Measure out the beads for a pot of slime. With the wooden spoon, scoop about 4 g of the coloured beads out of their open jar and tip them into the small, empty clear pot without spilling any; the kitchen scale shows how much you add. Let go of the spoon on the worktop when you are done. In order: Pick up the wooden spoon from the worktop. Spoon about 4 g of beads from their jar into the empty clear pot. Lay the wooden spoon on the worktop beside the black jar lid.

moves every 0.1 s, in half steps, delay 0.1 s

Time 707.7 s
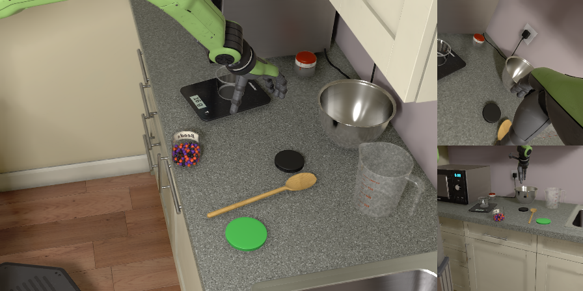C542 R528721531500600500578500563096t515488623i521606624m504606625r487607622e467620487

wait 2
Ri501500500r500489501
Ri502500500m501500500r500458494
Rm502500500r502436467
Rm502500500r503449447
Ri501500500r502477457
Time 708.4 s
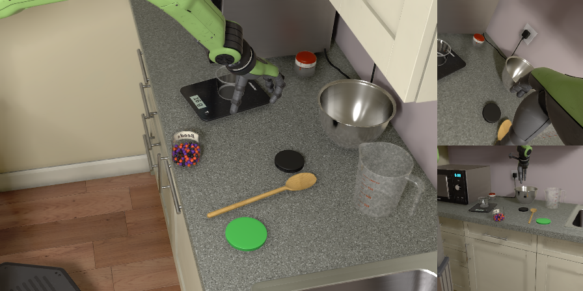C542 R528721531500600500578500563096t515488623i523605624m505606625r488563614e468620487

Rr501496478
Rr500499493
Rt500501500i500499500m500499500r500500495
R499500496502502498500t500509501i500488501m500491500
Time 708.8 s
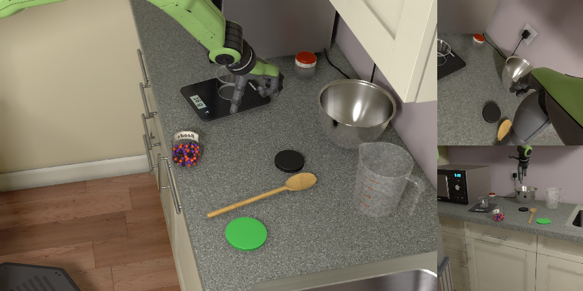C542 R528721531500600500578500563096t515488623i524605624m506606625r490539570e467620487

R494504489505506497500t500511501i500485501m500488500
R490508478509510496500t500515501i500487500m500488500
R484510466512516492500t500512500i500489500m500488500
R482512458516520489500t500513500i500488500m500488500
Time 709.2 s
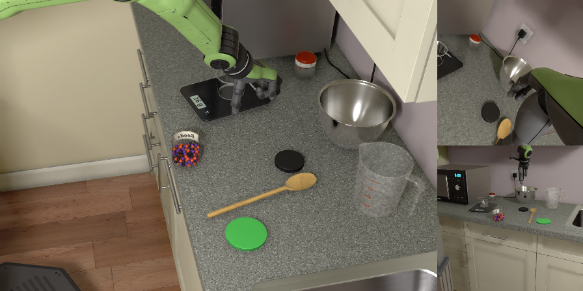C542 R527722528502600503581496559079t515499624i524591625m506595625r490540567e467621482

R479514453518524489500t500513500i500487500m500488500
R477516451519528487500t500513500i500488500m500488500
R475518452519530487500t500511500i500495500m500488500
R475518459516528489500t500503500i500495500m500495500
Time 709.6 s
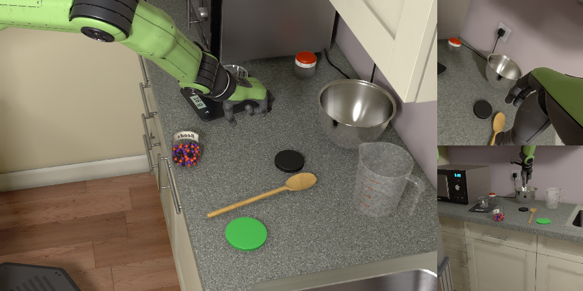C542 R523725519513598515589482542048t515515624i524576625m506580625r490540567e461630463

R479520461516530489500t500502500m500495500
R480520466514532490500t500499500i500499500m500499500
R481522470514532490500t500508499i500497500m500495499r500500498
R485522473512532492500t500503500i500499500m500499500r500500499
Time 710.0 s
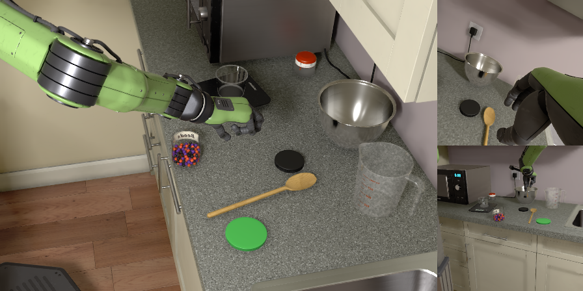C542 R519729510525594523594470517037t515520624i524572625m506573625r490540567e450648445

R488524477511534494500t500507499i500496499m500496499r500500499
R493524484509534496500t500498500i500501500m500501500r500500501
R496524489508534500500
R499524494508534502500
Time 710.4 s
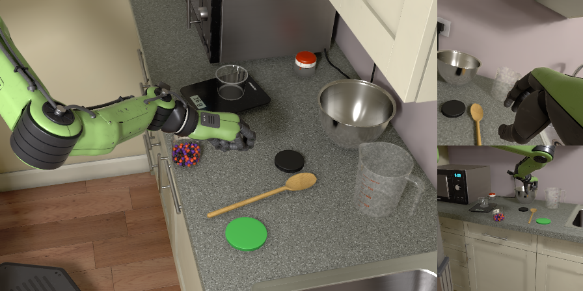C542 R517734505536591523593466491029t515525624i524569625m506570625r490540565e437673439

R503524496507536505500
R506522499505536507500
R510520502504534511500
R512520502504532513500
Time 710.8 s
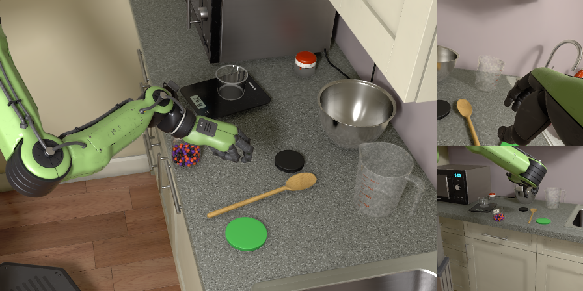C542 R517739504537591518589471464034t515522624i524571625m506571625r490540566e430695446

R512518502503532515500
R512516502505532515500
R513514505505532517500
R513514505504530519500
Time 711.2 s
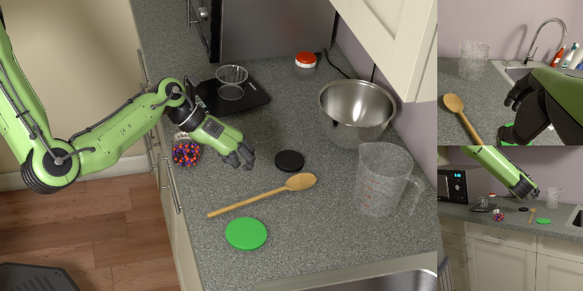C542 R519744504531594512580482442034t515522624i524571625m506571625r490540566e431708460

R513514505504530519500
R514512503504530519500
R511510504504528521500
R509510504504524519500
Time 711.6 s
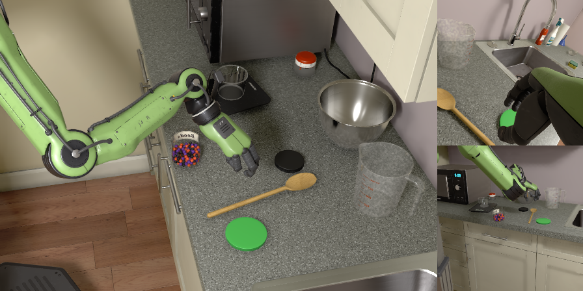C542 R522747505519598510566495425034t515522624i524571625m506571625r490540566e437712474

R507508503503522515500
R506504501502518513500
R504502501502512509500
R502502500501506504500
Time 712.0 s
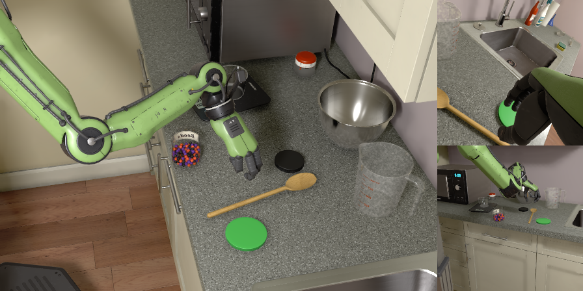C542 R523749506508599511552505415034t515522624i524571625m506571625r490540566e443712484

hold
hold
hold
R500504500
R500518500e500518500
